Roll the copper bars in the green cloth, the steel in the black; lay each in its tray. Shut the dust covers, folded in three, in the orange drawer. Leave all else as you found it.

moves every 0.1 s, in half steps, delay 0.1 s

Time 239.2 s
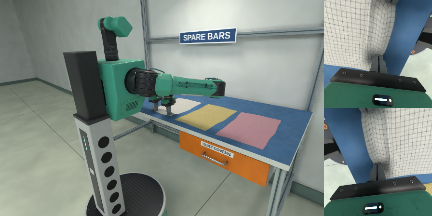C521 R504629558500600501569499573002e569564492 L480628583500600500431500428003e409567641

L499506501
hold
hold
hold
L499504501
hold
hold
L499506501
R501504499
hold
R501506499 L499504501
hold
hold
L499506501
hold
hold
hold
hold
L499504501
hold
hold
L499506501
R501504499
hold
R501506499
L499504501
hold
hold
L499506501
hold
hold
hold
hold
hold
L499504501
hold
L499506501
hold
hold
hold
L499504501
hold
L499506501
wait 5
R503494500499500501500 L501494504499498501500
R506484503497500503500 L503482506497498503500
R507470504496500504500 L504470507496500504500
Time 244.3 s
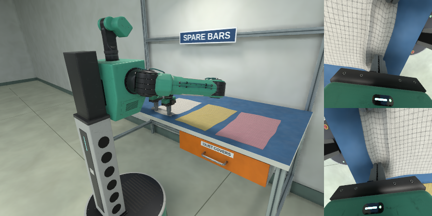C521 R505627558499600499569501573002e570563492 L481626583499600498431498427002e409566641

R507460504493500504500 L506462509496500504500
R511458509491500506500 L511458511496500504500
R515458516493500507500 L514460517494500506500
R520460520493500507500 L520462520493500507500
R522464523493500507500 L521464521491500508500
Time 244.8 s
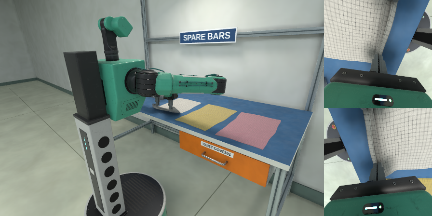C521 R509616562493599492569510572002e570558493 L485616588494600493432491428002e411561642

R524468524493500507500 L522468523493500507500
R524470524493500507500 L525470526494500506500
R527476527494500506500 L527476527494500506500
R529484530494500506500 L529482530494500506500
R532490533496500504500 L531488531496500507500
